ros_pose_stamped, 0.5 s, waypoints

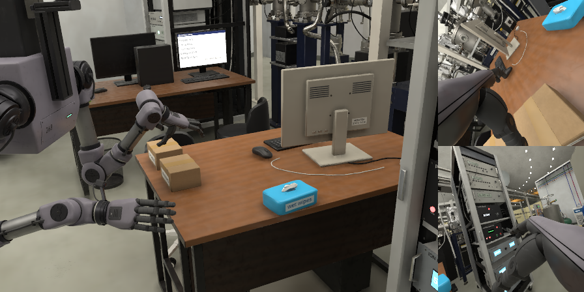R 409 -162 923, 81 45 -37, 59 -65 48, 96, tips 15 -12 123, 26 105 124, 5 106 125, -16 106 122, -40 102 103. L 350 365 918, -9 30 -95, -88 -47 -6, 96, tips 15 37 107, 29 -132 104, 5 -133 105, -19 -133 102, -44 -123 85. Base. Camera 696 -1085 1460, -13 93 -36, 99 11 -5
right_pose: {position: {x: 0.4090, y: -0.1621, z: 0.9227}, orientation: {x: 0.717, y: 0.417, z: 0.559, w: 0.009}}
right_gripper: {position: 0.0960}
right_thumb: {thumb_x: 0.0150, thumb_y: -0.0121, thumb_z: 0.1231}
right_index: {index_x: 0.0259, index_y: 0.1054, index_z: 0.1244}
right_middle: {middle_x: 0.0050, middle_y: 0.1063, middle_z: 0.1253}
right_ring: {ring_x: -0.0161, ring_y: 0.1062, ring_z: 0.1217}
right_little: {little_x: -0.0397, little_y: 0.1020, little_z: 0.1032}
left_pose: {position: {x: 0.3504, y: 0.3646, z: 0.9184}, orientation: {x: -0.849, y: 0.505, z: 0.116, w: 0.105}}
left_gripper: {position: 0.0960}
left_thumb: {thumb_x: 0.0155, thumb_y: 0.0374, thumb_z: 0.1068}
left_index: {index_x: 0.0290, index_y: -0.1319, index_z: 0.1041}
left_middle: {middle_x: 0.0050, middle_y: -0.1334, middle_z: 0.1053}
left_ring: {ring_x: -0.0190, ring_y: -0.1334, ring_z: 0.1017}
left_little: {little_x: -0.0444, little_y: -0.1225, little_z: 0.0851}
base: {forward: 0.0000, left: 0.0000, turn_left: 0.000}

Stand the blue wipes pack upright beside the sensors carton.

right_pose: {position: {x: 0.4090, y: -0.1618, z: 0.9227}, orientation: {x: 0.717, y: 0.417, z: 0.559, w: 0.009}}
left_pose: {position: {x: 0.3656, y: 0.3810, z: 0.9678}, orientation: {x: -0.846, y: 0.492, z: 0.104, w: 0.175}}
left_thumb: {thumb_x: 0.0156, thumb_y: 0.0376, thumb_z: 0.1066}
left_index: {index_x: 0.0292, index_y: -0.1319, index_z: 0.1042}
left_middle: {middle_x: 0.0050, middle_y: -0.1331, middle_z: 0.1046}
left_ring: {ring_x: -0.0192, ring_y: -0.1336, ring_z: 0.1016}
left_little: {little_x: -0.0454, little_y: -0.1255, little_z: 0.0811}
base: {forward: -0.0001, left: 0.0001, turn_left: 0.000}
